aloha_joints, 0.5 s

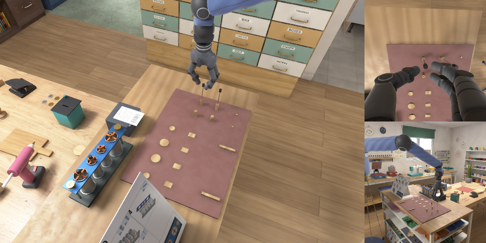R joints 98 44 -125 78 -66 10 -72, 841 -492 159, -5 -5 -100, -96 -27 6, 24, tips 0 -24 176, 15 22 178, -15 22 178. Torso joints 942. Base. Camera 366 212 909, 41 -49 -77, -75 -66 2
[1.704, 0.772, -2.187, 1.361, -1.145, 0.177, -1.251, 0.16, 0.000, -0.024, 0.176, 0.015, 0.022, 0.178, -0.015, 0.022, 0.178, 0.942, 0.000, 0.000, 0.000]

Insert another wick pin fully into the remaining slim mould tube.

[1.690, 0.771, -2.186, 1.357, -1.133, 0.169, -1.251, 0.16, 0.000, -0.024, 0.176, 0.015, 0.023, 0.178, -0.015, 0.022, 0.178, 0.942, 0.000, 0.000, 0.000]
